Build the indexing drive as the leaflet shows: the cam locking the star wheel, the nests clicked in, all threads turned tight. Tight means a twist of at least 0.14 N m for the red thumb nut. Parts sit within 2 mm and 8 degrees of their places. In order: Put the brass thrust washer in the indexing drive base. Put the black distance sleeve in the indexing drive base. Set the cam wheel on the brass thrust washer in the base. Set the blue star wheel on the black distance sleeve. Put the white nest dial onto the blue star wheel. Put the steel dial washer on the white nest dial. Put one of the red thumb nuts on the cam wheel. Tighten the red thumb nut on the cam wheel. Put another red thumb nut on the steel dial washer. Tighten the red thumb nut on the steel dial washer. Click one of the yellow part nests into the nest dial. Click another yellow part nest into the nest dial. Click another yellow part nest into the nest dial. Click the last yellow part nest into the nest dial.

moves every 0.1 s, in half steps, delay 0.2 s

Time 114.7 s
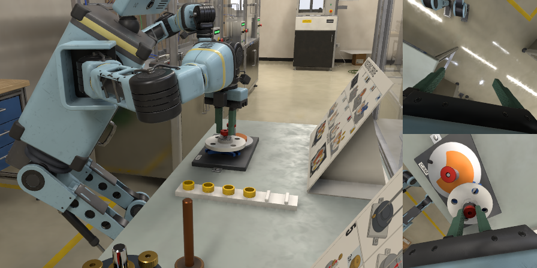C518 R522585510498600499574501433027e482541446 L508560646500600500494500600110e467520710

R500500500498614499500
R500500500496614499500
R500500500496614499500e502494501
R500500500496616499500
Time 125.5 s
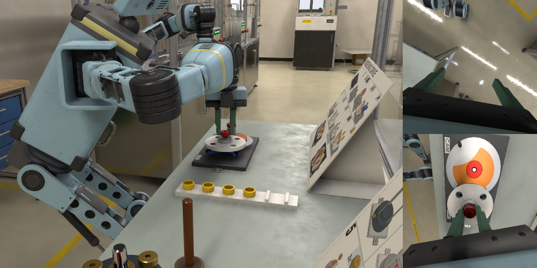C518 R522585510499600500600501493027e482541446 L508560647500600500494500600110e467520710

R499500498498620501500
R499500498498618501500e500494500
R498500499498620501500
R498500499498618501500
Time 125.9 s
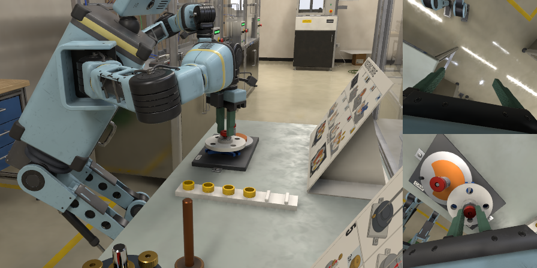C518 R522585510499600500557500418027e482541445 L509560646500600500494500600110e467520710

R498500499498618501500
R498500501498618501500e503494503
R498500501498620501500
R498500501498618501500
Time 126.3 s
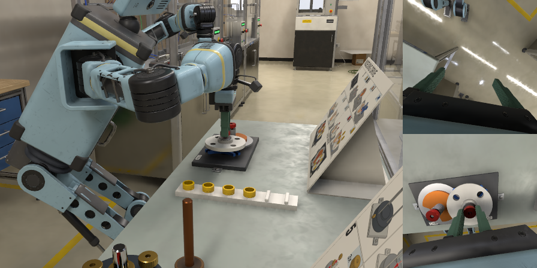C518 R522585510499600500461499408027e481540445 L509560646500600500494500600110e467520710

R498500501499618502500e503496503
R498500501499616502500
R498500501499602502500
R498500501499580502510
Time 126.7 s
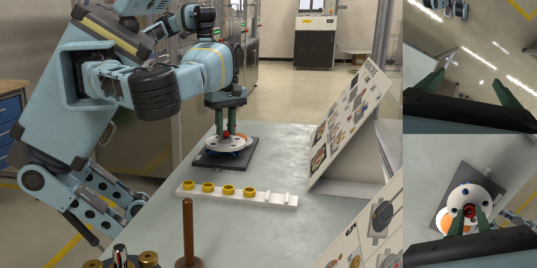C518 R522585510499600500408499461027e481540445 L508560646500600500494500600110e467520710

R498500501499514502508e503492503
R500500500498448501500
R502500499500408500500
R500502500502390501500
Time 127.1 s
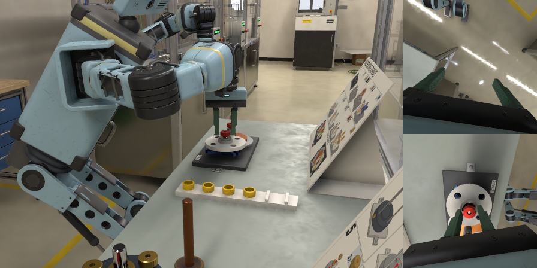C518 R522585510499600499401499485035e481539445 L508560646500600500494500600110e467519710

R500500500502382501500
R500500500500380500500e499498498
R500500500500380500500
R500500500502382499500
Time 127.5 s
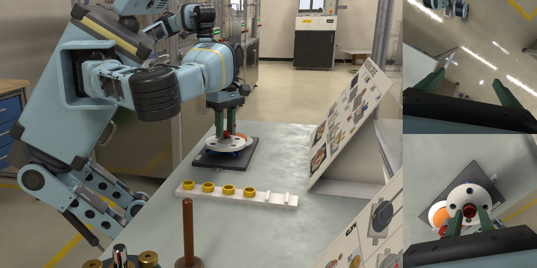C518 R522585510498600499437498422035e481540445 L508560646500600500494500600110e467520710

R500500500502382501500
R500500500502382501500e500500500
R501500502502380499500
R500500500502382499500
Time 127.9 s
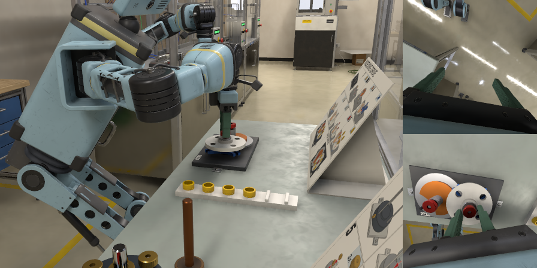C518 R522585510498600499532500405035e482540446 L508560646500600500494500600110e467520710

R500500500500382500500
R500500500500382500500e499500498
R500500500502382501500
R500500500502382501500
